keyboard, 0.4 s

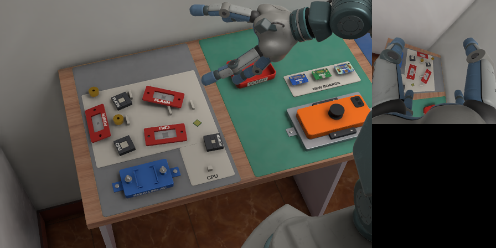R 57 744 724, -85 50 19, 25 6 97, 160, tips 0 -93 158, 93 0 158, 0 93 158, -93 0 158. Camera 1941, -1 81 58, 100 1 0

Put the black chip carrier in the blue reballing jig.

> a9 w7
